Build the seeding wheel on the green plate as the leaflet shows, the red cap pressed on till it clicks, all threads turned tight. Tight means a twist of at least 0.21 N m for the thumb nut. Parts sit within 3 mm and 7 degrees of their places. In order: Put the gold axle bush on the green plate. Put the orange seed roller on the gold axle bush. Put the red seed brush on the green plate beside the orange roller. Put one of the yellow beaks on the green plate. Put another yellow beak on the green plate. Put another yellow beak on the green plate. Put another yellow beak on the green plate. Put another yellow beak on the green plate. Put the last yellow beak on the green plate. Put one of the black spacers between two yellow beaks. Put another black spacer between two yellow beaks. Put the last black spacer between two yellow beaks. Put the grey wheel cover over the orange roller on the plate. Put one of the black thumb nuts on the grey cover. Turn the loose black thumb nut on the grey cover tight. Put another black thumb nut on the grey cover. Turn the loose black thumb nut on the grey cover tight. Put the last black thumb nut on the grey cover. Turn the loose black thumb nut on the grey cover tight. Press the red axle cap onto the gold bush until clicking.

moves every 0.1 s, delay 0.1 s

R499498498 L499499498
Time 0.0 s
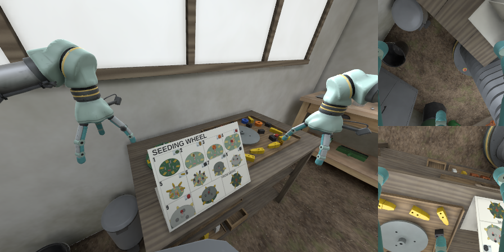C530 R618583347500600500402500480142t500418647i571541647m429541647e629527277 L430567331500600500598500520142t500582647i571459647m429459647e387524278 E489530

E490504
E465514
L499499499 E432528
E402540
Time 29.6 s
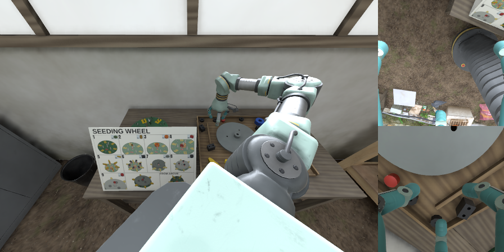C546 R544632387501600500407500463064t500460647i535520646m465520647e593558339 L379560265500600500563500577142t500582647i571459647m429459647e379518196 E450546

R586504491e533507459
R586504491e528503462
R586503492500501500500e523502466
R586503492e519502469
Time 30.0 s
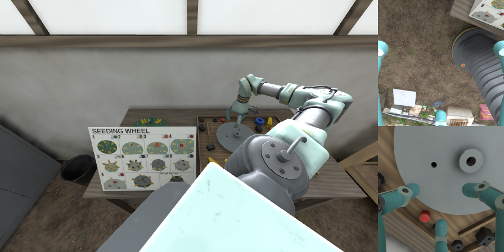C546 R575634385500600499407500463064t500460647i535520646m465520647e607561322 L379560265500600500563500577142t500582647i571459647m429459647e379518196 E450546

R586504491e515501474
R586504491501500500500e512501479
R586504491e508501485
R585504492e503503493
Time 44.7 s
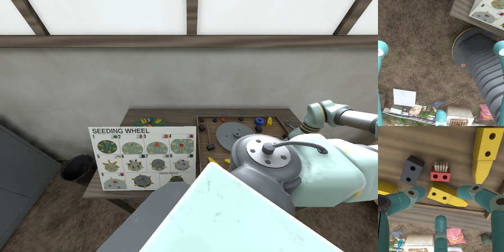C546 R623636332502599489595495468049t500468647i529516646m472516647e622545276 L378560266500600500563500577142t500582647i571459647m429459647e379518197 E450546

hold
R495503509504495500500
R490507520507490501500
R487511528509487502500
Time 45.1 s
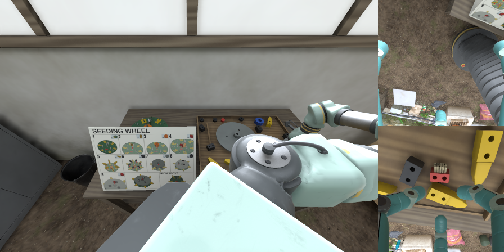C546 R622637334502600492596496472049t500468647i529516646m472516647e622546276 L378560265500600500563500577142t500582647i571459647m429459647e379518197 E450546

R487513528509487502500
R491515520507490501500
R494517512504493501500e500518506 Le500499501
R497515504
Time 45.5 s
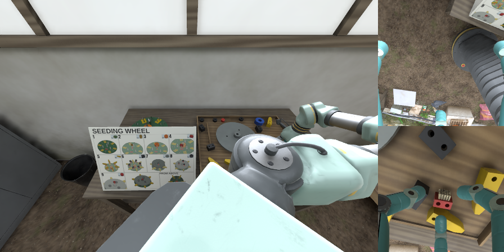C546 R618642342501600499599499484049t500468647i529516646m472516647e622551279 L378560265500600500563500577142t500582647i571459647m429459647e379518197 E450546

R499511501
R500506499
R500502500
R500501504
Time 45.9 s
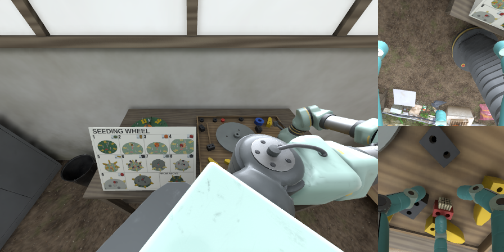C546 R618645343500600500599500485049t500468647i529516646m472516646e622554280 L378560265500600500563500577142t500582647i571459647m429459647e379518197 E450546

R500500509
R501500512
R501500514m500501501
R501500515
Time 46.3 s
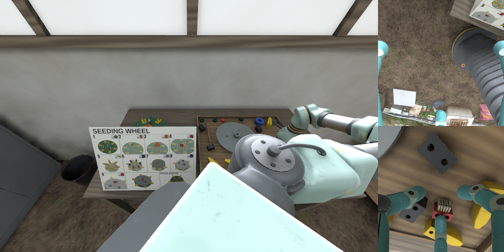C546 R618645346500600499599500485049t500468647i529516646m472516646e622554284 L378560266500600500563500577142t500582647i571459647m429459647e379518197 E450546

R501500515
R501500515
R501500514m499502501
R501496510
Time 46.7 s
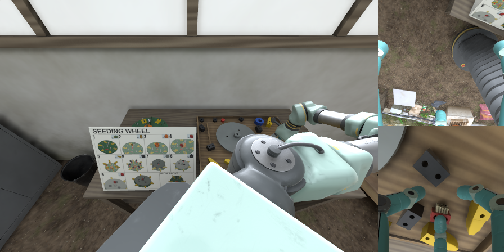C546 R618645351500600499599500485048t500468647i529516646m472515646e621555288 L379560266500600500563500577142t500582647i571459647m429459647e379518197 E450546

R501492505501501500500
R502486497501504500500
R503482488501507500500m500499500e503494485
R505484480501512500500
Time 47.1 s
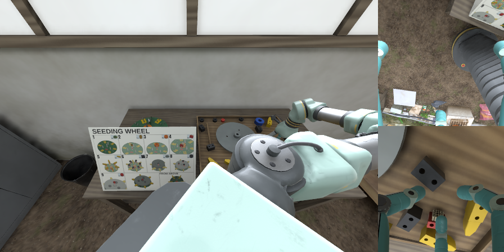C546 R619642351500600500598500482049t500468647i529516646m472517647e621553287 L378560265500600500563500577142t500582647i571459647m429459647e379518197 E450546

R507489474501516500500
R508494472500518500500
R508496474500517500500
R505497482500512500500
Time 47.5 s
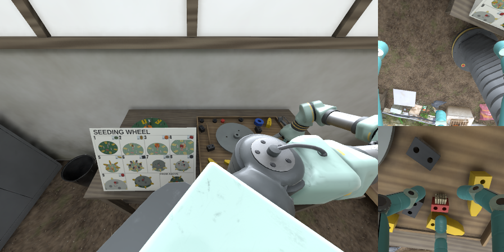C546 R621641344500600500594500465049t500468647i529516646m471516647e622554279 L378562265500600500563500577142t500582647i571459647m429459647e379519197 E450546

hold
hold
hold
hold
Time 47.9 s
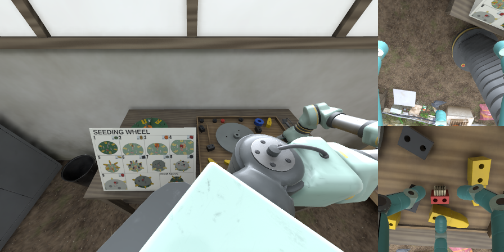C546 R622640342500600500591500459049t500468647i529516646m471516647e622553277 L378562265500600500563500577142t500582647i571459647m429459647e379519197 E450546

hold
hold
hold
hold
R499499499
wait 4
R501495490496500500500
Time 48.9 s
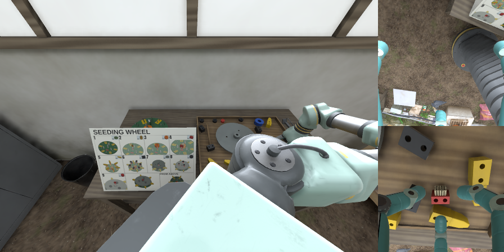C546 R621641342500600500591500459049t500468647i529516646m471516647e622553277 L378562265500600500563500577142t500582647i571459647m429459647e379519197 E450546

R501492482493500500500
R501490476491500500500
R500490477491500500500
R501492483
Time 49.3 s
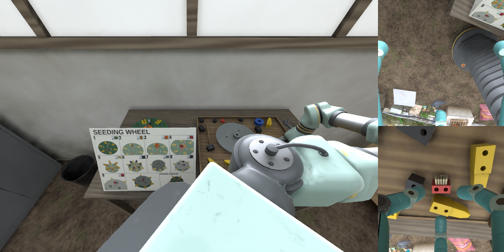C546 R622638336501600492591496460049t500468647i529516646m471516647e622549277 L378562265500600500563500577142t500582647i571459647m429459647e379519197 E450546

R501495490496500500500
hold
R500498498
hold
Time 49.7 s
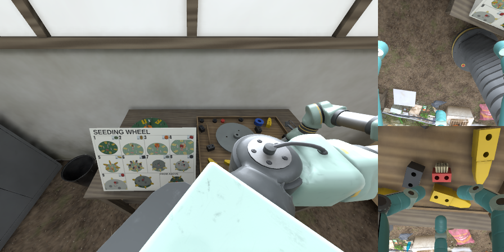C546 R622637333501599489591495460049t500468647i529516646m471516647e622547277 L378562265500600500563500577142t500582647i571459647m429459647e379519197 E450546

hold
R497502508503491500500
R494506517506482501500
R491510524508475502500e500512509
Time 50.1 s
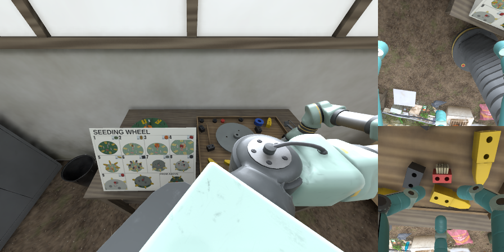C546 R621638336501600491594496466049t500468647i529516646m471516647e622548278 L378562265500600500563500577142t500582647i571459647m429459647e379519197 E450546

R490512526509473502500e500514509
R492515520507479502500e500517507 Le500501501
R495517513505486501500e501517506
R497515506
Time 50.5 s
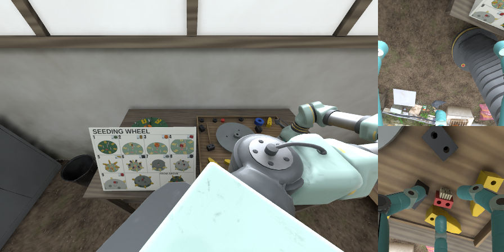C546 R618642343500600499600500490049t500468647i529516646m471516647e622552280 L378561265500600500563500577142t500582647i571459647m429459647e379518197 E450546

R499512502502496500500
hold
hold
R499501503500500500500
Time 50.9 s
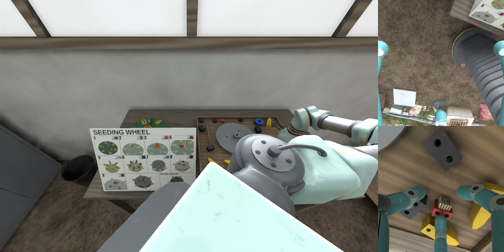C546 R618646344500600500600500494049t500468647i529516646m471516647e622555281 L378562265500600500563500577142t500582647i571459647m429459647e378519197 E450546

R498501508
R497501513m501500500
R497500514
R497500515
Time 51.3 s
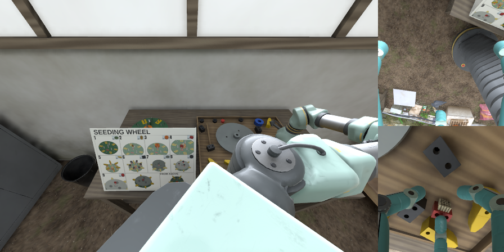C546 R617646347501600500600499494049t500468647i529516646m472516646e622555285 L378562266500600500563500577142t500582647i571459647m429459647e379519197 E450546

R497500515
R497500514
R497499513
R497495510
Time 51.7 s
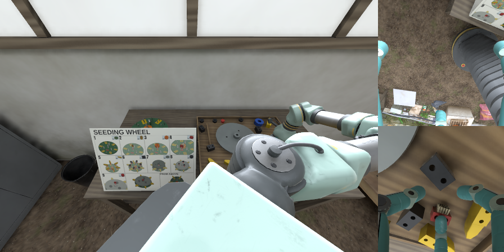C546 R617646351500600499600499494049t500468647i529516646m472517646e621556288 L379562266500600500563500577142t500582647i571459647m429459647e379519197 E450546

R498491505501501500500m500500501
R501486497501505500500
R503483489501509500500e503495486
R506485480500516500500
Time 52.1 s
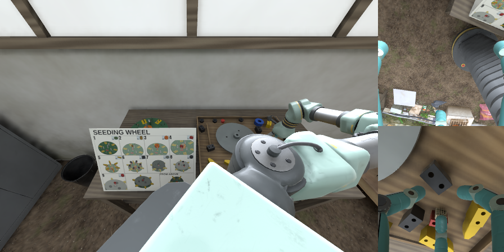C546 R616643352501600500599499490049t500468647i529516646m472517647e621554288 L378562265500600500563500577142t500582647i571459647m429459647e378519196 E450546

R508489474500521500500
R509494473500524500500
R509496475500522500500
R506497482500516500500
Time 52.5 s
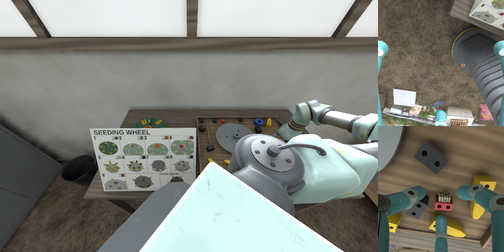C546 R619641345501600500594499467049t500468647i529516646m472517647e622554281 L378562265500600500563500577142t500582647i571459647m429459647e378519197 E450546

hold
R501498495
hold
hold
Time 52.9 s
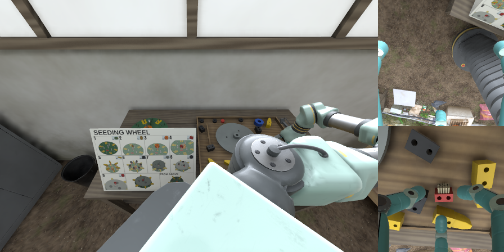C546 R620641343501600500592499460049t500468647i529516646m472517647e622554278 L378562265500600500563500577142t500582647i571459647m429459647e378519197 E450546

R503497491497500500500
R504496484494499500500
R505495480491499500500e499490503
R505495480491499500500e499490503
R503496486e499493504
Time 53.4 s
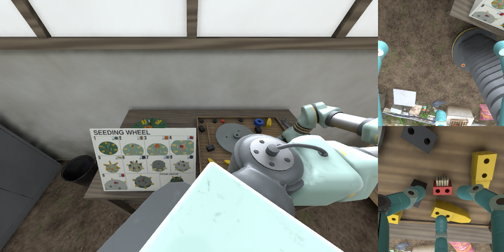C546 R621639338501600493592497460049t500468647i529516646m472517647e622550278 L378561265500600500563500577142t500582647i571459647m429459647e379519197 E450546

R502496492e500496501
hold
hold
hold
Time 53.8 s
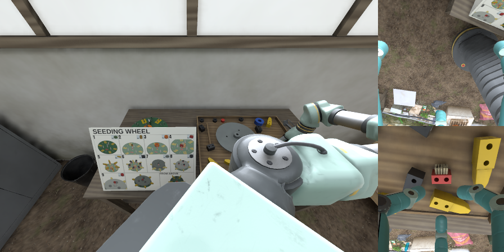C546 R622639336501599489592495461049t500468647i529516646m472517647e622549278 L378561265500600500563500577142t500582647i571459647m429459647e379519197 E450546

hold
R496501507502491500500
R492503516505482501500
R489505524507475502500
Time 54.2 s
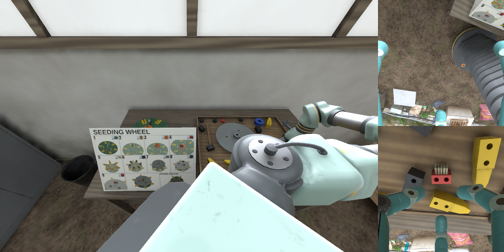C546 R621639336501599490593495462049t500468647i529516646m472517647e622549279 L378562265500600500563500577142t500582647i571459647m429459647e378519197 E450546

R489507526508473502500
R491511521507478502500e500513510 Le500500502
R494515513505485501500e500516507
R497515506
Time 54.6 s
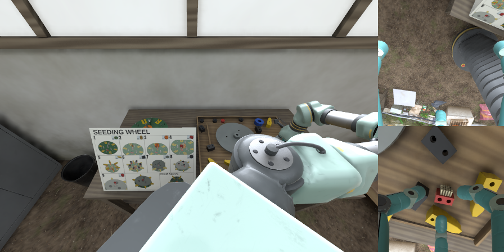C546 R618642344501600498600499491049t500468647i529516646m472517647e622553283 L378562265500600500563500577142t500582647i571459647m429459647e379519197 E450546

R499512502
hold
R500502500
R500501504
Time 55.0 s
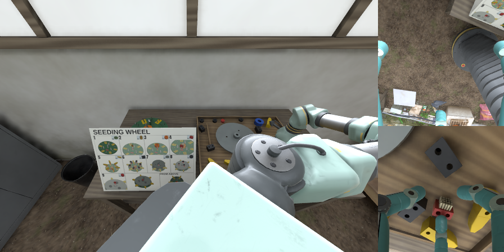C546 R617646346501600499600499495049t500468647i529516646m472517647e622555284 L378562265500600500563500577142t500582647i571459647m429459647e378519197 E450546

R501501509m500499500
R501501513
R501501515
R501501515m501500500
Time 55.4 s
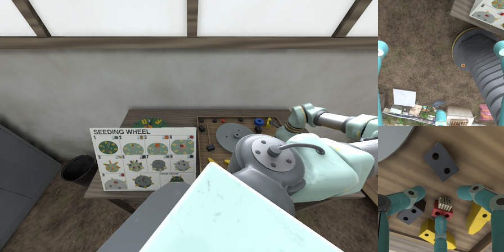C546 R617646349501600499600499495049t500468647i529516646m471516647e621555287 L378562266500600500563500577142t500582647i571459647m429459647e379519197 E450546

R501500514
R500496510m502501500
R500491505
R502486497501504500500
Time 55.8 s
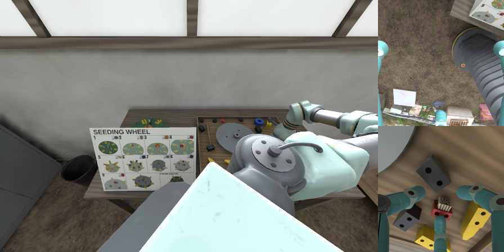C546 R617646353501600499600499495049t500468647i529516646m472516646e621555290 L379562266500600500563500577142t500582647i571459647m429459647e379519197 E450546

R504482489501509500500
R507485481500516500500e503494480
R509489475500521500500e504500475
R510493473500523500500e503503473
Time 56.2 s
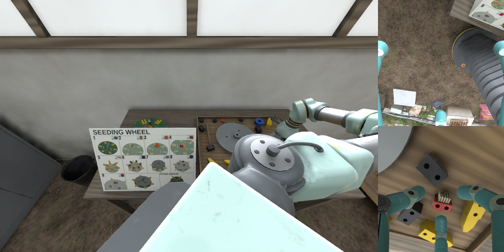C546 R618642350501600500599499487049t500468647i529516646m472516646e621553287 L378562265500600500563500577142t500582647i571459647m429459647e378519197 E450546

R509495475500522500500e503502475
R507498482500515500500e501500484
hold
R501499495
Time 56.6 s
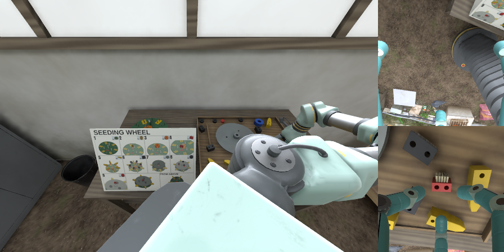C546 R621641343501600500593499464049t500468647i529516646m472516646e622554278 L378562265500600500563500577142t500582647i571459647m429459647e378519197 E450546

hold
hold
hold
R500503498495501500500
R499509498490502499500
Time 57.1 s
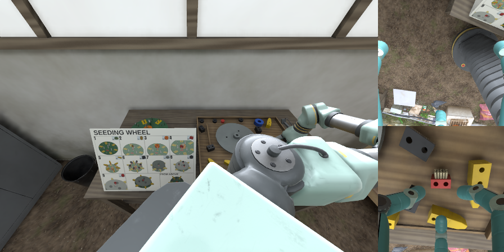C546 R622641342500600499593499462049t500468647i529516646m472516646e622554278 L378562265500600500563500577142t500582647i571459647m429459647e378519197 E450546

R499517499489502499500e497508528
R499520500e498511522
R500516499e498511511
hold
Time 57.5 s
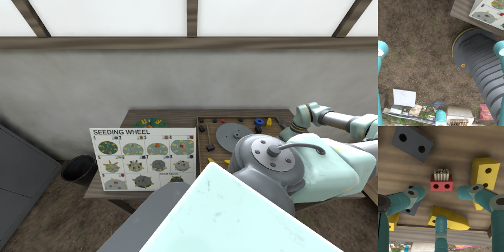C546 R621645342501599489592495461049t500468647i529516646m472516646e622555285 L378561265500600500563500577142t500582647i571459647m429459647e379519197 E450546

hold
R500500498
hold
hold
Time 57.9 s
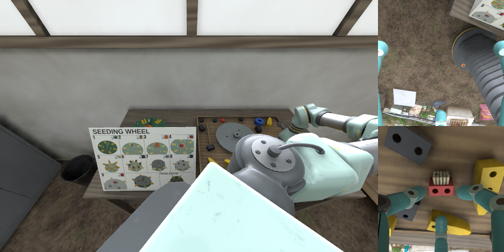C546 R621647342501599489592494461049t500468647i529516646m472516646e621555286 L378561265500600500563500577142t500582647i571459647m429459647e379518197 E450546

hold
hold
Rt500505500i496498500m504497500
hold
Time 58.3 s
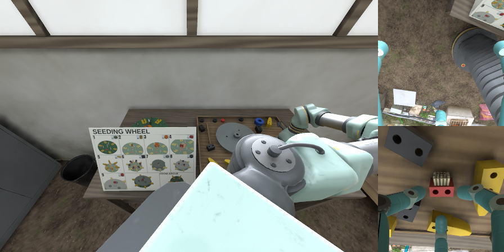C546 R621647342501599489592494461048t500468647i528516646m472516646e621555286 L378561265500600500563500577142t500582647i571459647m429459647e379518197 E450546

Rt500505500i496498500
Rt500505500i496498500m504498500
Ri496498500m503498500
Rt500501500i499499500m501499500
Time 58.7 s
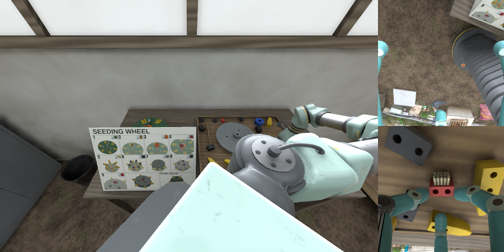C546 R621647342501599489592494461037t500474647i524514646m477513646e621555286 L378561265500600500563500577142t500582647i571459647m429459647e379518197 E450546

Rt500503498i495497498m504498498
Rt500505498i494496498m506497498
Rt500506498i494495498m506497498
Ri495495498
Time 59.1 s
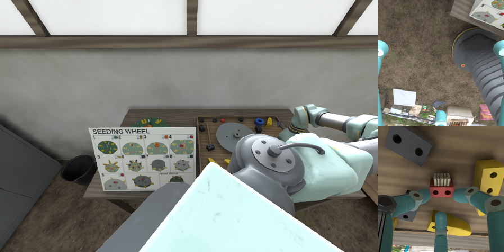C546 R621647342501599489592494461032t500476646i522514646m481511645e621555286 L378561265500600500563500577142t500582647i571459647m429459647e379518197 E450546

Ri495494498
hold
hold
R495483500
R486470501
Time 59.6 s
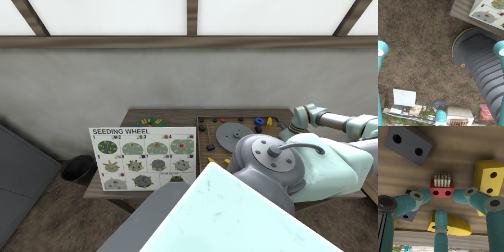C546 R621647342501599489592494461029t500476646i521514646m484509644e621555286 L378561265500600500563500577142t500582647i571459647m429459647e379518197 E450546

R464464504e499480502
R442470507e498487510
R425479510i496493498e496495521
R418486511500501500500e494501531
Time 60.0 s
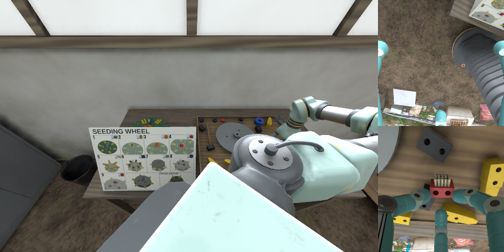C546 R612638343501599489592494461029t500476646i521514646m484509644e621550286 L378561265500600500563500577142t500582647i571459647m429459647e379518197 E450546

R415492511e492508538
R414494512
R414495512501501501500
R414495511e480514558
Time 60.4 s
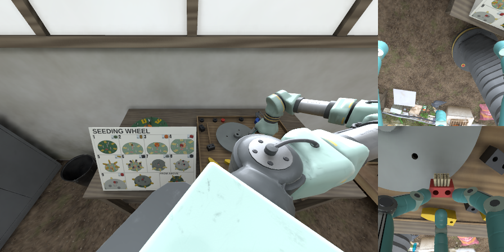C546 R583634347502599489592494460029t500476646i522514646m484509644e618551301 L378560265500600500563500577142t500582647i571459647m429459647e379518197 E450546

R414495511e473515562
R414495511500501500500e466515567
R414496512
R414495512501502500500
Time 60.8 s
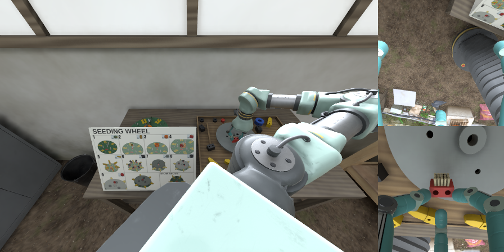C546 R555633351502599489591494459029t500476646i522514646m484509644e608556321 L379561265500600500563500577142t500582647i571459647m429459647e379518197 E450546

R414495511
R414495511
R413496511
R413496511500501501500
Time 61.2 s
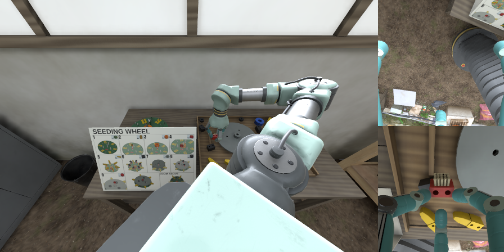C546 R528632355502599490591494458029t500476646i522514646m484509644e589557342 L379561265500600500563500577142t500582647i571459647m429459647e379518196 E450546

R413496511
R414495511501501501500e418497544
R414495511501501500500e415497537
R414495511i496492497e414496530
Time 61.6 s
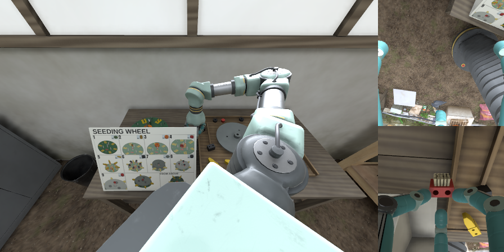C546 R501632359501599490590494457029t500476646i522514646m484509644e564556357 L379561265500600500563500577142t500582647i571459647m429459647e379518196 E450546

R413495511501501500500e413498523
R413495511e412498516
R413496511501501501500
R414496511
